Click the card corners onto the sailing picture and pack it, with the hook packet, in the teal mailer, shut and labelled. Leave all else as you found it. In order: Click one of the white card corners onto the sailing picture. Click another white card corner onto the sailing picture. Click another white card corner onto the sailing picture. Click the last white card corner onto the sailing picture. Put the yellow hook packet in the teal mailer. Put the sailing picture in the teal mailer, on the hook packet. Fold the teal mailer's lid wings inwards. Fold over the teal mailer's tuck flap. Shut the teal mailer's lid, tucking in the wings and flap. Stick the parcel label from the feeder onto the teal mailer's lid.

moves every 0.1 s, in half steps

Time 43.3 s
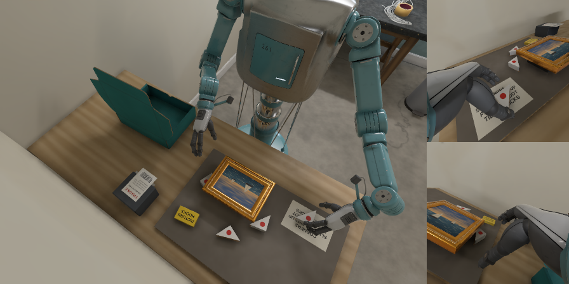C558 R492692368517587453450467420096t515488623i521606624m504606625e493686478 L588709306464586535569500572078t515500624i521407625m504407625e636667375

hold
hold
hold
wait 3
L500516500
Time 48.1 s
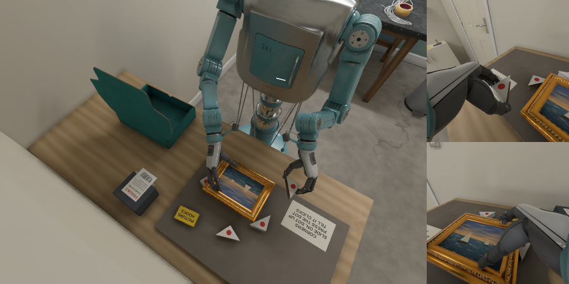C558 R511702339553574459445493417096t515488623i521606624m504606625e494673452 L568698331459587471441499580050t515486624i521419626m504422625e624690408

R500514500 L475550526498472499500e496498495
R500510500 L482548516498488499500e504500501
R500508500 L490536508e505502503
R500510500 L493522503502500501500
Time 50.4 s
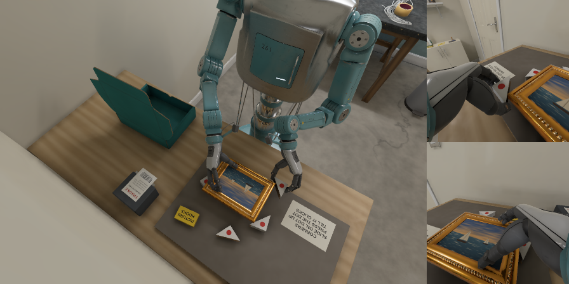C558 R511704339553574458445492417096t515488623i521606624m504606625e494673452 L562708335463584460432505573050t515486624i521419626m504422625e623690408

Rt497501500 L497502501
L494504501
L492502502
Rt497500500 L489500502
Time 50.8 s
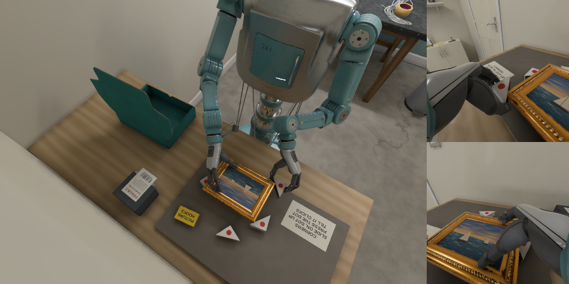C558 R511704339553574458445492417096t515488623i521606624m504607625e494673452 L560709336463584460432505573050t515486624i521419626m504422625e623689407

L485500504
Rm498500501 L479500505
L481500504e488498489
L482500502e494494484
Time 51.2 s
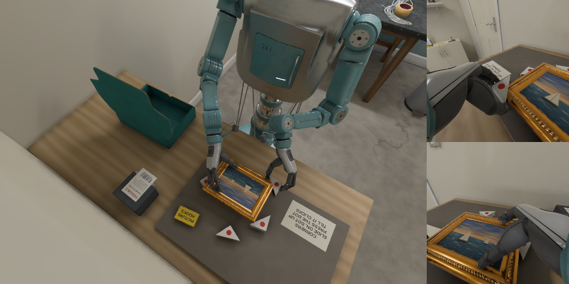C558 R511703339553574458445492417096t515488623i521606624m504606626e494673452 L557709337463584460432505573050t515486624i521419626m504422625e620689407

L487500498e498494482
L491500499e500494486
Rm498501500 L496500499e501498491
Le501498496
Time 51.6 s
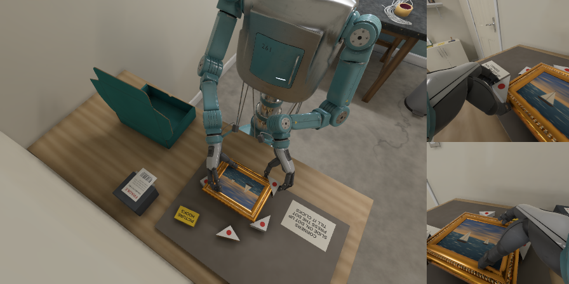C558 R511703339553574458445492417096t515488623i521606624m504606626e494673452 L555709337463584460432505573050t515486624i521419626m504422625e620688404

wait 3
Rm498501499 Lt500498500i500502500
Lt500501500i500501500
Li500499500m500499500
Lt500502500i500498500m500498500
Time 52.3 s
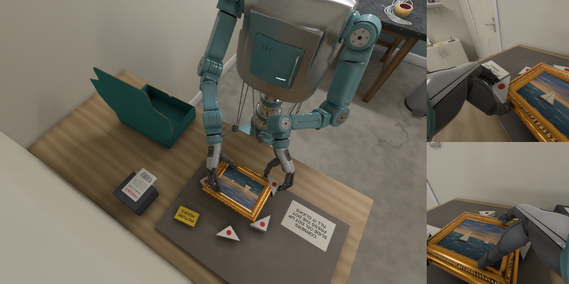C558 R511704339553574458445492417096t515488623i521606624m504607625e494673452 L555708337463584460432505573052t515487624i521419626m504422625e620688404

Lt500502500i500497500m500497500
Lt500503500i500497500m500496500
Lt500508500i500492500m500490500
Lt500510500i500491500m500488500
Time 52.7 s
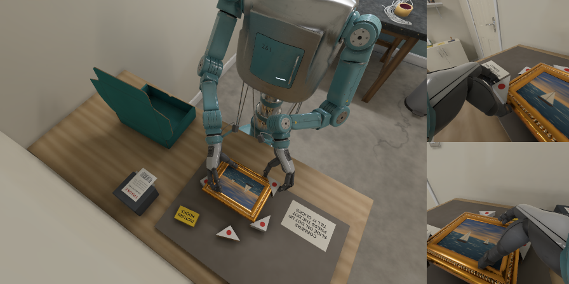C558 R511704339553574458445492417096t515488623i521606624m504607625e494673452 L555708337463584460432505573060t515491624i521415626m504417625e620688404

Rm498500501
hold
hold
hold
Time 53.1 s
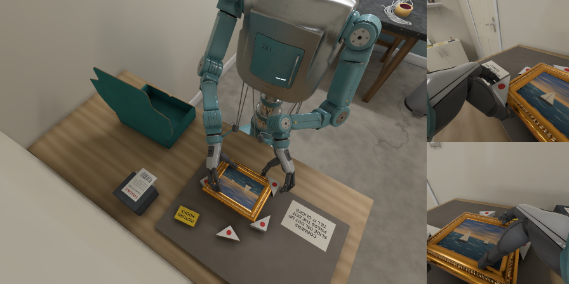C558 R511703339553574458445492417096t515488623i521606624m504606625e494673452 L555708337463584460432505573076t515498624i521408626m504408625e620688404

L501502503
Rt498501500 L504500508
L499500512
L489500512
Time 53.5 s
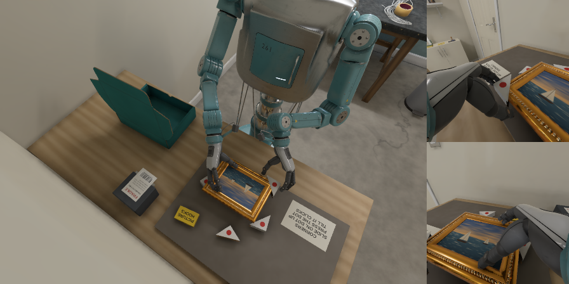C558 R511703339553574458445492417096t515488623i521606624m504607626e494673452 L555708339463584460432505573076t515499624i521408626m504408625e620689405

L480500508
Rm499500500 L478500504
L480500501
L482502502
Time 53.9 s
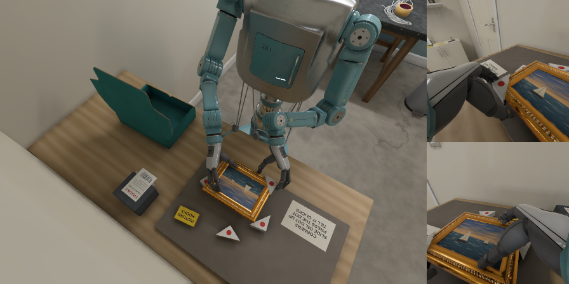C558 R511703339553574458445492417096t515487623i521606624m504606625e494673452 L551708340463584460432505573076t515499624i521408626m504408625e617689405

Rt497502500 L484502502
L488500499
Rm498500500 L493496496i500502500
L502492494
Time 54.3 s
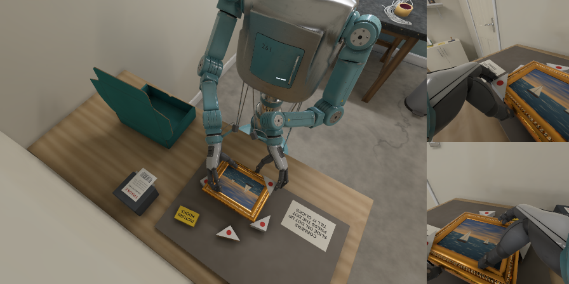C558 R511703339553574458445492417096t515487622i521606624m504607625e494673452 L549708340464584460432505573077t515499624i520405625m504407625e615688405

L504476493504500505500i501504500
L503454495510500510500i501504500
Rt497503500 L487452501512500511500e484492484
L464474510507500507500i500500501
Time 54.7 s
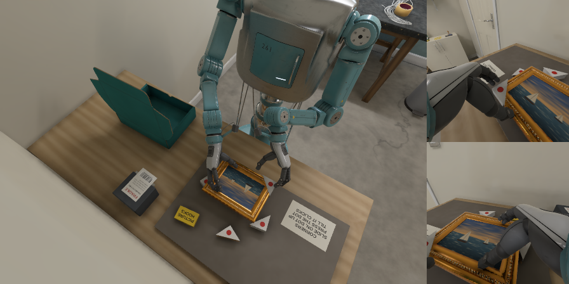C558 R511703339553574458445492417096t515488622i521606624m504607625e494673452 L548700340458584465432496573075t515499624i521409625m504407625e613687403

Rt497504501 L458496512i500499500
Rt497504501 L474510506
Rt497505501m498499500 L491514499
Rt497506501 L498514496i500499500
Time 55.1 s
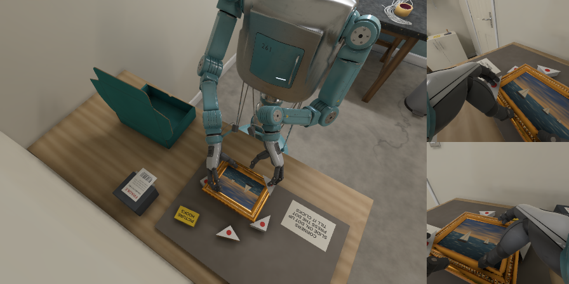C558 R511703339553574459445492417096t515488623i521606624m504607625e494673452 L543701341458584465432496573076t515499624i521408625m504408625e608687403

Rt497507501 L497510498
Rt497505500 L495512497
Rt497502500m499498500 L493514496m500500501
L495516497
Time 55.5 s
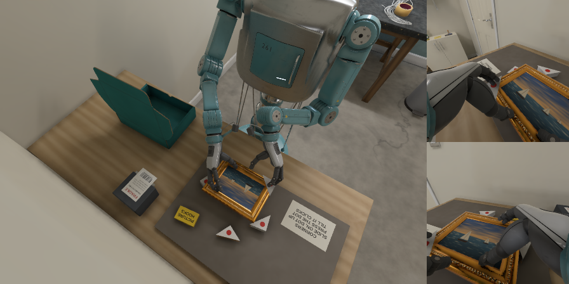C558 R511703339553574459445492417096t516491623i521606624m504608625e494673452 L543702341459584464431497573076t515499624i521408625m505407624e608687403

Rt496502500m499497500
Rm499497501 Lm499500502
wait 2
Lm498500502
hold
Rm499497501
Lm497500501
hold
Rt495503500
Rm499496501
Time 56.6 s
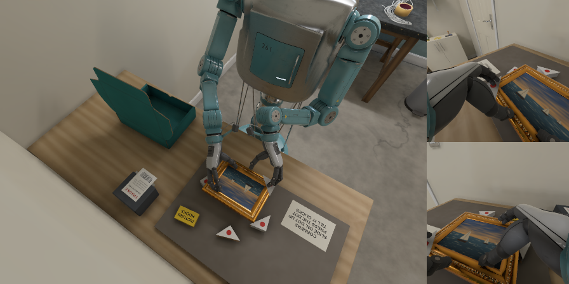C558 R511703339553574458445492417096t516491623i521606624m504607625e494673452 L543702341459583463431498573076t515499624i521408625m505408625e608687403

hold
Lm497500502
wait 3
Lm497500501
hold
hold
Rm499497500
Lm497500500
hold
R500506500 L498512499t500501500i500499500m497499500
R500488500 L499496502m497499501
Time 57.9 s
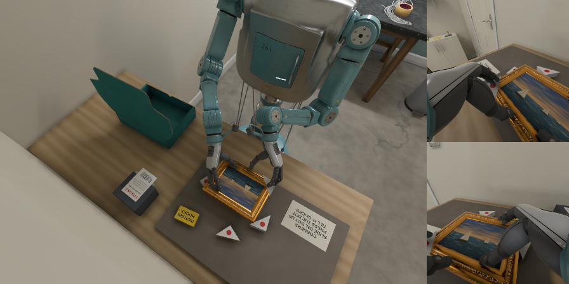C558 R511703339553574459445493417096t515493623i521606624m504605625e494673452 L542701340459584464432498573077t515499624i522407625m504407625e608687403

R500468500 L501474503
R498452499t500499501m500501500 L504446505
R499456502t503496501m501502500 L505436506m501500500e486490481
R500474500t503496501 L504460505m503500499
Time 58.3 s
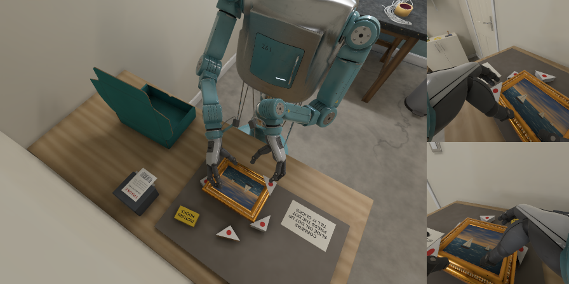C558 R511695340553574459445493417096t513491624i521606624m504605625e493672452 L543691342458584465432496573078t515500624i522407625m502406626e606686401

Rt502496500m501502500
hold
hold
Rt501500500
B501504498
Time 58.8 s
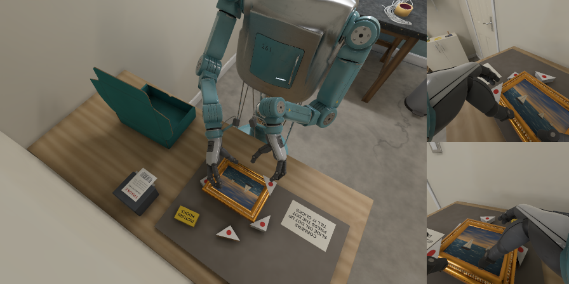C558 R511695339553574459445493417096t514488623i521606624m504607625e493672452 L543691342458584465432496573078t515500624i522407625m504406625e605685401

B502515494
R501502498 B503528489
B505541485
B507550481
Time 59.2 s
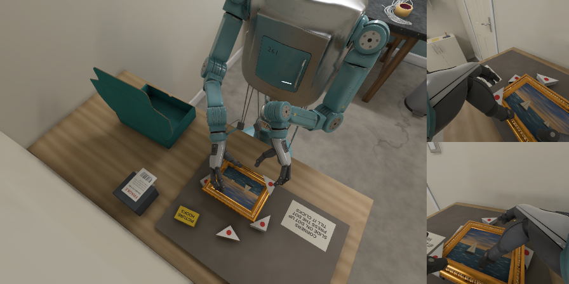C558 R514695336552574458443493418096t515488623i521606624m504607625e500672447 L546691337457584466433496574078t515500624i522407625m504406625e612685393

B508557478
B508561476
B508562476
B508559477
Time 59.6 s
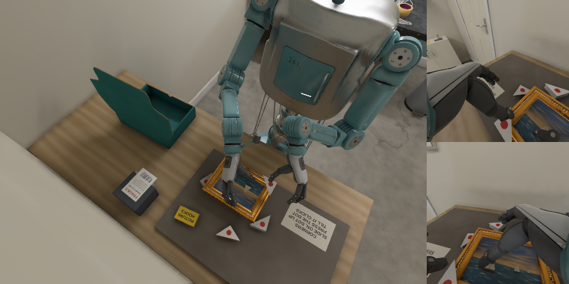C558 R526695321548574454437493423096t515488623i521606624m504607625e518672435 L558691320455584470439496579078t515500624i522407625m504406625e626685373

B507553479
B506545482
B505535486
B503523491
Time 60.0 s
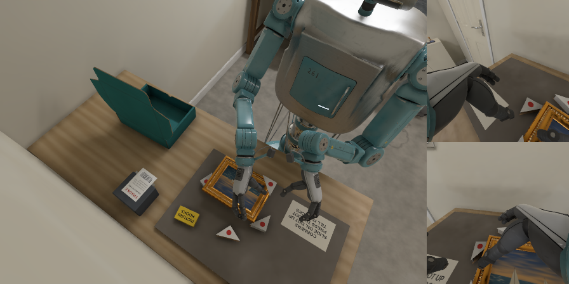C558 R533695310546575451433493426096t516488623i521606624m504607625e532672424 L565691308453584473444496583078t515500624i522407625m504406625e635685356

hold
hold
hold
hold
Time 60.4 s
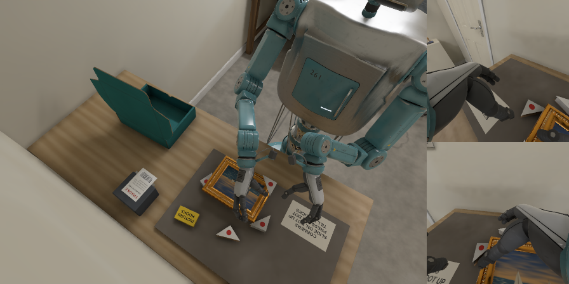C558 R533695310545574451432493427096t516488623i521606624m504607625e533672423 L565691307453584473444496583078t515500624i522407625m504406625e636685355

hold
hold
hold
hold
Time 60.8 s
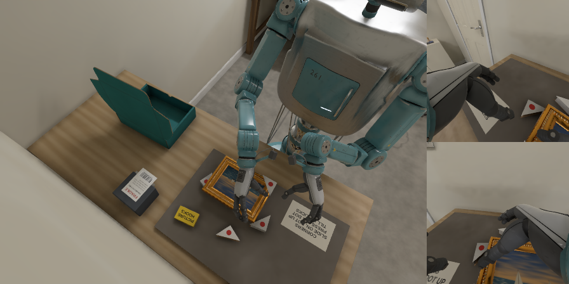C558 R533695310545574451433493427096t516488623i521606624m504607625e533672423 L565691307453584473444496583078t515500624i522407625m504406625e636685355

hold
hold
hold
hold
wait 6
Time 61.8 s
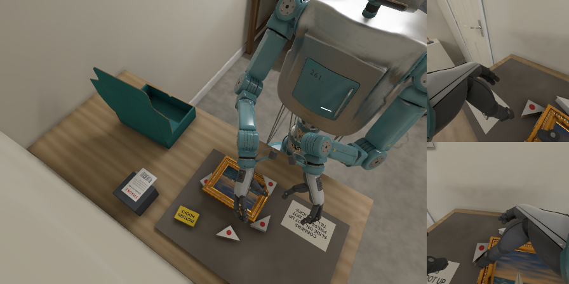C558 R533695309545574451433493427096t516488623i521606624m504607625e533672423 L565691307453584473444496583078t515500624i522407625m504406625e636685355

L492504497500514500500
L485508494498528499500
L481514489498542499500e537496470
L475516488498550499500e545490458
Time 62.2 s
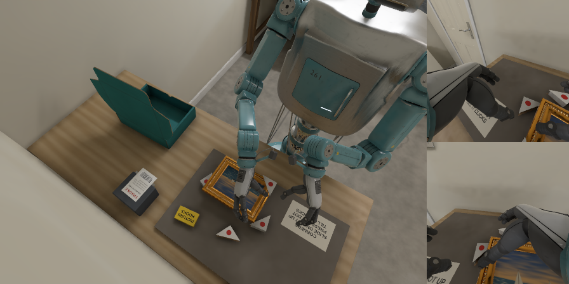C558 R533695309545574451433493427096t516488623i521606624m504607625e533672423 L562693306449584481460497591078t515500624i522407625m504406625e641685352

L473516486497554498500e545488455
L470516487498556496500
L470518487499556497500
L470518487498556499500
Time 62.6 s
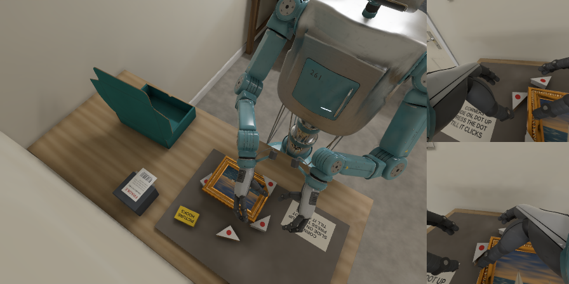C558 R533695309545574451433493427096t516488623i521606624m504607625e533672423 L556696304448585500498498600078t515500624i522407625m504406625e648682343

L470518487498556499500
L468516486498556499500
L468518486498556499500
L468520486498556499500
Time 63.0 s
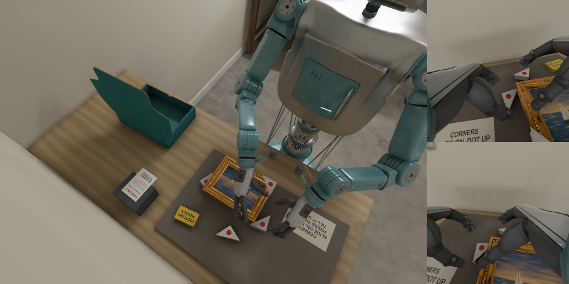C558 R533695309545574451433493427096t516488623i521606624m504607625e533672423 L551700302452586517532499595078t515500624i522407625m504406625e651677335

L473528489498548499500
L480538491498536499500
L489538495498520499500
L495530497
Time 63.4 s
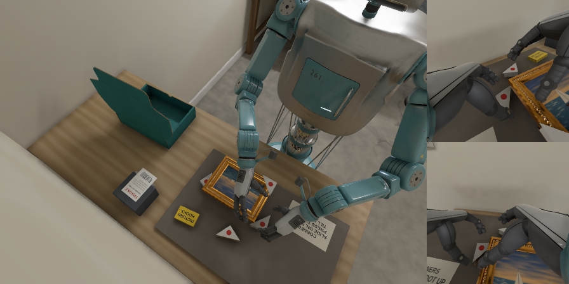C558 R533695309545574451432493427096t515488623i521606624m504607625e533672423 L546707301460587530560500580078t515500624i522407625m504406625e649673330

L499518502
hold
hold
hold
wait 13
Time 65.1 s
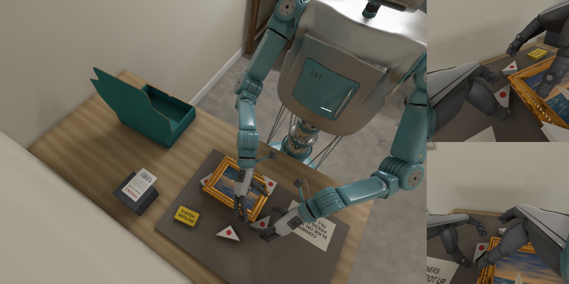C558 R533695309545574451433493427096t515488623i521606624m504607625e533672423 L546709301460587530560500580078t515500624i522407625m504406625e648673331

L501516498
L501530498502502501500
L500536500e499502502
L498530499e499500502
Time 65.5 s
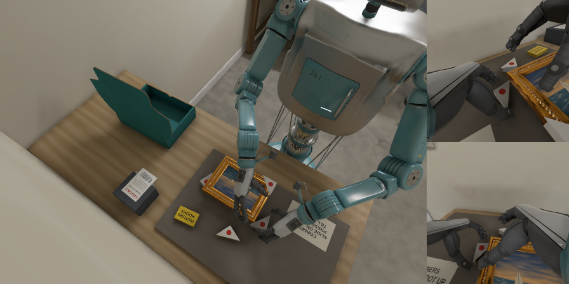C558 R533695309545574451433493427096t515488623i521606624m504607625e533672423 L546713301460586531561500579078t515500624i522407625m504406625e648674331

L500526500
L500524500
L500516500
hold
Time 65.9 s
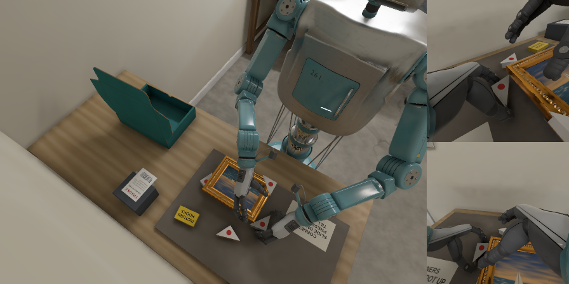C558 R533695309545574451433493427096t515488623i521606624m504607625e533672423 L546719301460586531561500579078t515500624i522407625m504406625e648674332

hold
hold
Lm500500501
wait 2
Lt500495500i500503500m500504500
Lt500489501i500509500m500509500
Lt500486501i500512500m500512500
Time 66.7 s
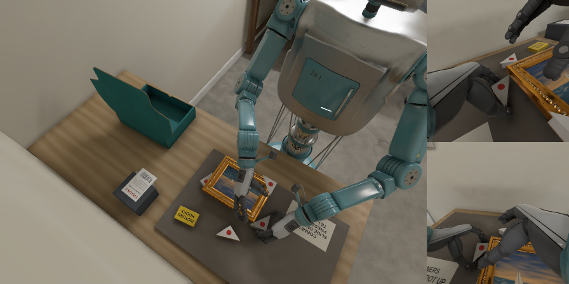C558 R533695309545574451433493427096t515488623i521606624m504607625e533672423 L546719301460586531561500579067t515493624i521412625m505411625e648674332

Lt500488500i500512500m500512500
Lt500491500i500512500m500512500
Lt500504500i500499500m500512500
Lt501501500i499501500m500499500
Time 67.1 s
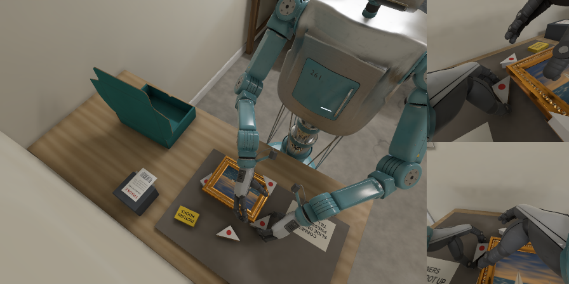C558 R533695309545574451433493427096t515488623i521606624m504607625e533672423 L546718301460586531561500579054t515490625i522418626m505424626e648674332

Lt501495499i499502499
Lm499496499
Lt500493500i500504500m499499500
Lt500495500i500505500m500502500
hold
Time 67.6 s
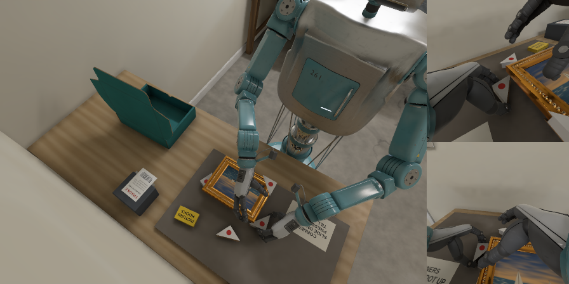C558 R533695309545574451433493427096t515488623i521606624m504607625e533672423 L546719301460586531561500579052t515487625i521419625m505421625e648674332

hold
hold
hold
hold
Lt500495500i500505500
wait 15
R484498520500496500500 L504496498
R465498544500492500500 L509490494
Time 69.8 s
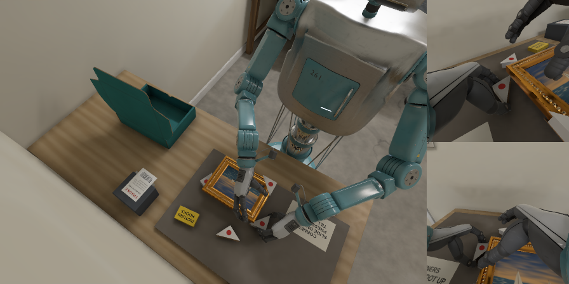C558 R533695311546574451433493426096t515488623i521606624m504607625e532672425 L546718301460586531561500579051t515486625i521420626m505422625e648674332

R451498566500490500500 L519484486m500502500
R443498577500488500500 L525476478
R437496583500486500500 L512448475500502500500
R437498583499486497500 L486422474500508500500
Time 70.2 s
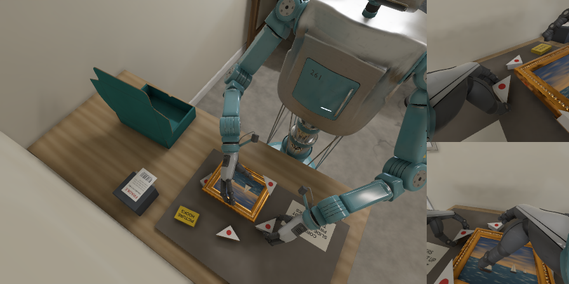C558 R523694324549575455438492422096t515488623i521606624m504607625e522672438 L550715297460586531561500579050t515486625i521420626m505423625e651672329

R443508573499488497500 L445426470500516500500
R455520556500490500500 L414450466501524498500
R472534534 L415480472500524500500
R486542517500496500500 L437504482500518500500
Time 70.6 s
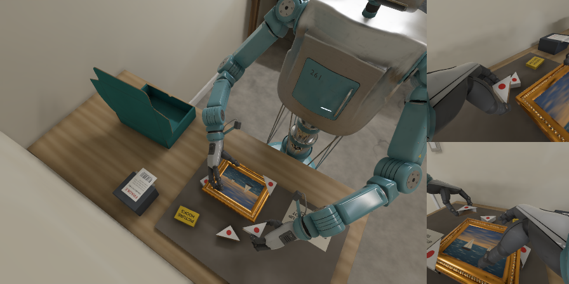C558 R512697338552574458445492417096t515488623i521606624m504607625e517671449 L538701291465586536571499571050t515486625i521420626m505423625e634662324

R496536507 L471526497
R501526503 L496534507497502501500
R503518499 L507530507
R501512498 L504518505
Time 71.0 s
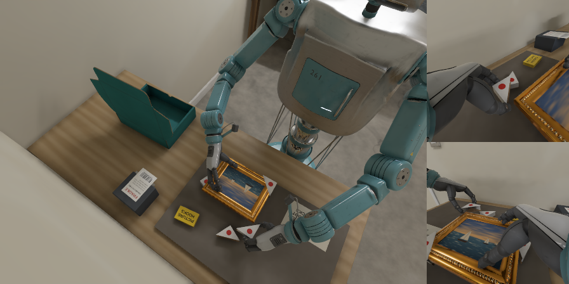C558 R511703339553574459446492416096t516488623i521606624m505607625e518673449 L533707291467587538575500566050t515486625i521420626m505423625e629661326

R500508500
R500508500t499500500
Rt498500500m498500500
hold
Rt497501500
hold
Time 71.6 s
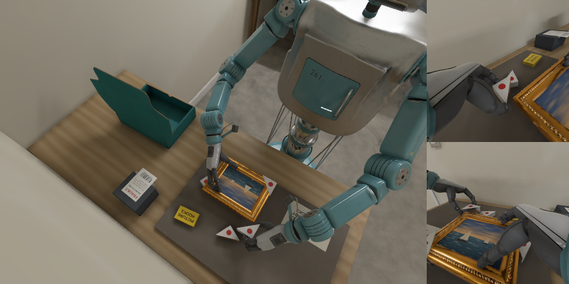C558 R511704339553574458446492416096t517488623i521606624m505607625e518673449 L533708291467587537575500566050t515486625i521420626m505423625e629661326

Rt497501500m497500500
Rt496501500
Rm497499500
hold
Rt496501500
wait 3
Rt496501499
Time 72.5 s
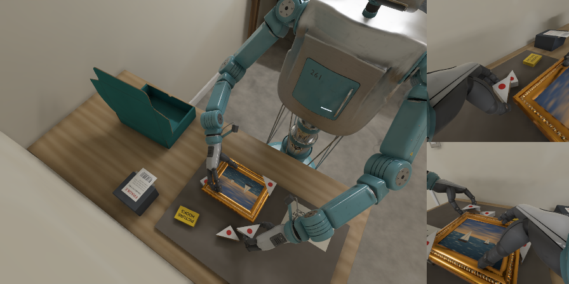C558 R511703339553574458446492416096t516488623i521606624m504607625e518672449 L533708291467587537575500566050t515486625i521420626m505423625e629661326

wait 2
Rt494502500m499498501
Rt494503500
Rt494504501
Rt494505501
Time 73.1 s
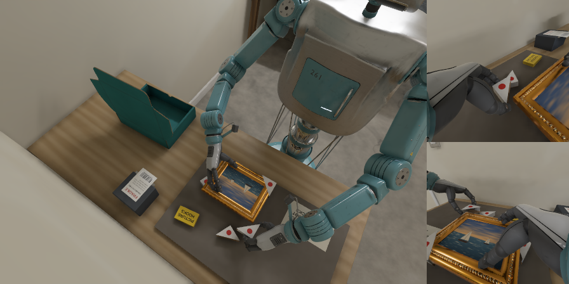C558 R511703339553574458445492417096t515488622i521606624m504607625e518672449 L533708291467587537575500566050t515486625i521420626m505423625e629661326

Rt494506501m499497501
hold
Rt495506500
Rt496505500m500496500
Rt495505500
Rt494504500
hold
L500502500502500501500
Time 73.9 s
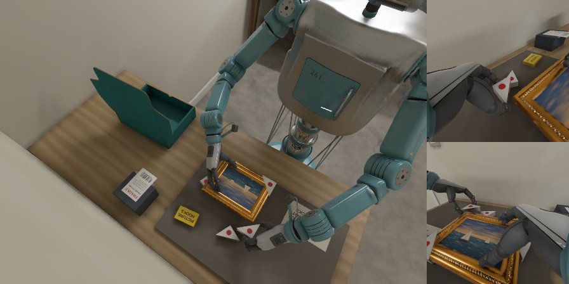C558 R511703339554574459446493416096t515490623i521606624m504605625e518672449 L533708291467587537575500566050t515486625i521420626m505423625e629661326

Rt495503500 L502500504503498507500
Rt496503500 L504500508504496512500
Rm499499501 L506500509
L504502508
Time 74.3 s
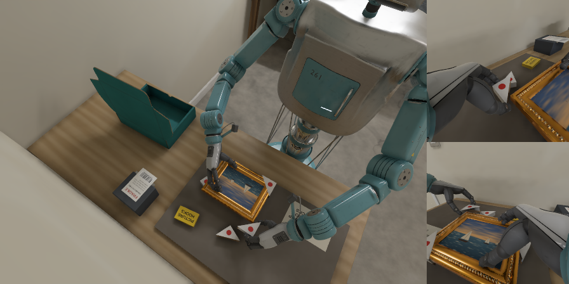C558 R511703339553574459446493416096t515490622i521606624m504605625e518672449 L533708293461584538574503568050t515486625i521420626m505423625e632664327

L501502506
L501506506
Rt497502500m499500500
L501504503
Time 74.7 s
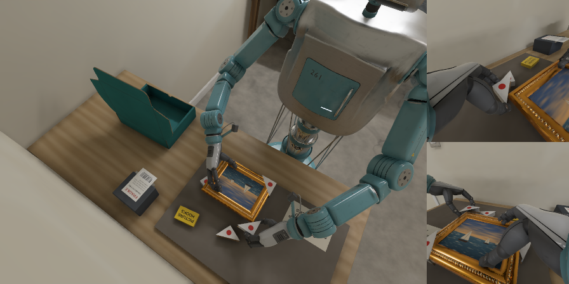C558 R511703339553574459446492416096t515491622i521606624m504605626e518672449 L534708294461584538574503568050t515486625i521420626m505423625e633665327

L501504503
Rm499501500 L501504503
L502502504
L503500509
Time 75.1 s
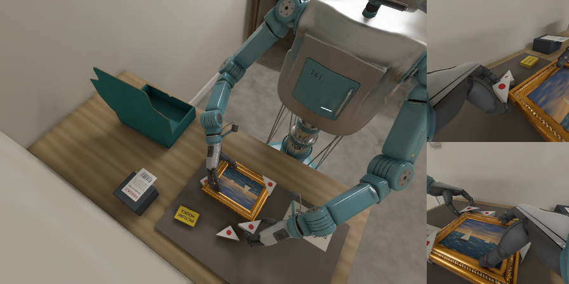C558 R511703339553574459446492416096t515491622i521606624m504605626e518672449 L534708295461584538574503568050t515486625i521420626m505423625e634666327

L506500516
Rm499502500 L507502519
L503500517
L502500516
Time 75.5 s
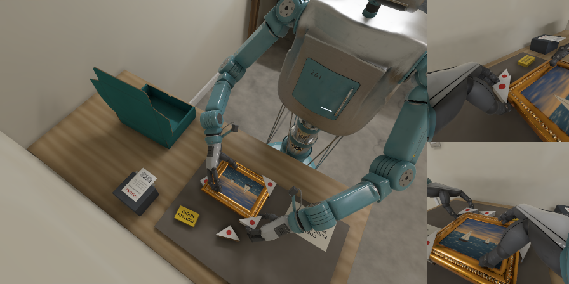C558 R511703339553574459446492416096t515491622i521606624m504606626e518672449 L535708299461584538573503568050t515486625i521420626m505423625e637668328

Rm498501500 L501500513
L499500509
hold
hold
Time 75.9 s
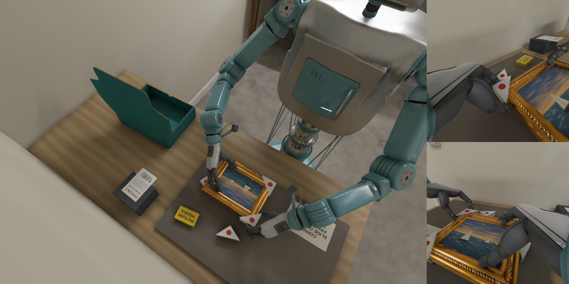C558 R511703339553574459446492416096t515491622i521606624m504606626e518672449 L535708301461584538574503568050t515486625i521420626m505423625e638669329

Rm498502500 L500502500
hold
hold
Rm499501499
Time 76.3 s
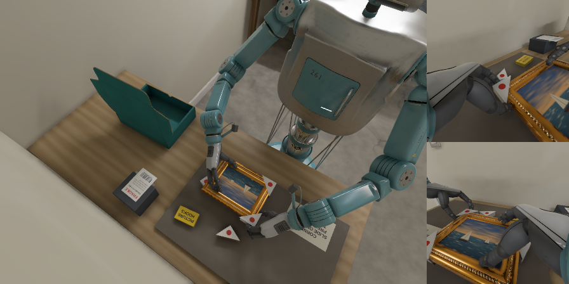C558 R511703339553574459446492416096t515491622i521606624m504607626e518672449 L535708301461584538574503568050t515486625i521420626m505423625e638669329

hold
L499502497
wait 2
Rm499500500
hold
Rm499499501
hold
Li500503500
